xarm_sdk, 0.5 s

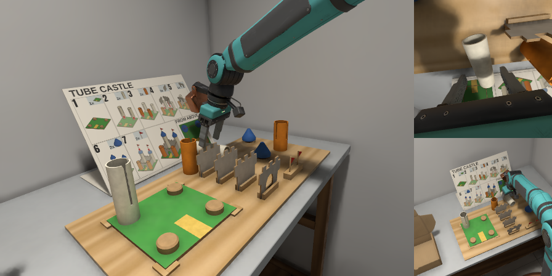R 694 -194 69, 31 -1 -95, 2 100 0, 70. Camera 292 397 313, 54 -78 -32, -83 -55 -7
arm.set_servo_cartesian([693.9, -193.7, 69.4, -179.9, 17.9, 179.1])
arm.set_gripper_position(541)

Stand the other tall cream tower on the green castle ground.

arm.set_servo_cartesian([694.1, -193.1, 36.2, -180.1, 17.9, 179.0])
